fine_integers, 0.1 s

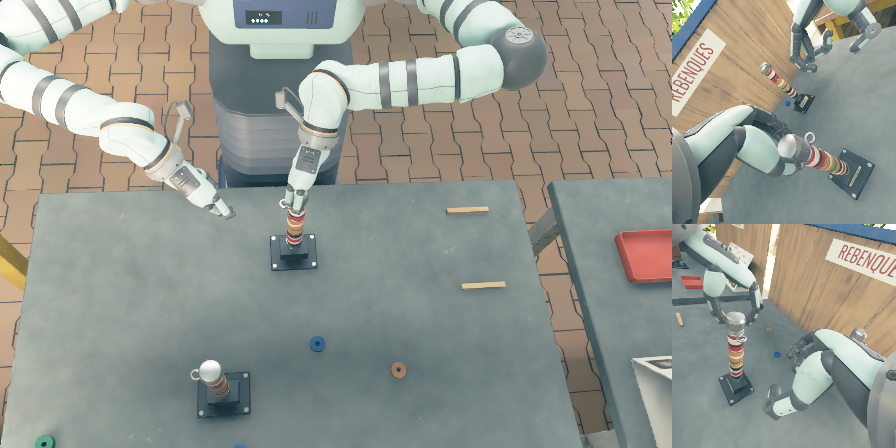R 435 -122 273, -23 41 -88, 88 48 0, 28, tips 13 11 90, 13 67 92, 5 37 63. L 433 7 271, 0 0 -100, -94 34 0, 31, tips 14 -17 104, 20 -60 105, 5 -60 105. Base. Camera 899 -54 1142, -42 13 -90, 9 99 10
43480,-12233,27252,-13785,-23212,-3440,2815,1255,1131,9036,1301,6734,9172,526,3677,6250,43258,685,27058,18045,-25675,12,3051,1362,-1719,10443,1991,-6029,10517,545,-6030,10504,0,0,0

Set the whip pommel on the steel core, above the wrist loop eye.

43459,-12220,27269,-13790,-23217,-3428,2887,1245,1115,9028,1310,6699,9174,527,3706,6227,43208,700,26814,18046,-25678,11,1583,1451,-2971,10239,1889,-5272,10342,545,-5513,10348,8,-10,1
